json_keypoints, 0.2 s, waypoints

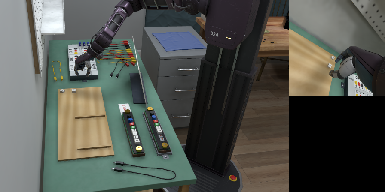R 371 -548 124, 0 1 -100, 55 -84 0, 17, tips 13 19 105, 13 60 105, 5 37 62, -9 34 55, -18 33 50. Base. Camera 1384 378 896, -73 -42 -54, -54 84 7
{"arm": {"points": [370.7, -549.0, 244.1, 360.3, -532.8, 124.2, 380.8, -564.0, 124.0], "thumb": [12.7, 18.5, 104.6], "index": [12.8, 60.4, 105.4], "middle": [5.0, 36.6, 62.2], "ring": [-8.6, 33.9, 55.5], "little": [-18.0, 32.6, 49.9]}, "base": [0.0, 0.0, 0.000]}

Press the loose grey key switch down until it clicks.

{"arm": {"points": [402.4, -620.0, 212.7, 397.1, -602.7, 92.7, 407.6, -637.2, 92.7], "thumb": [13.2, 19.1, 104.6], "index": [12.7, 60.1, 105.3], "middle": [4.9, 36.9, 61.3], "ring": [-8.7, 34.0, 54.7], "little": [-17.4, 32.6, 49.1]}, "base": [-0.5, -0.6, 0.000]}
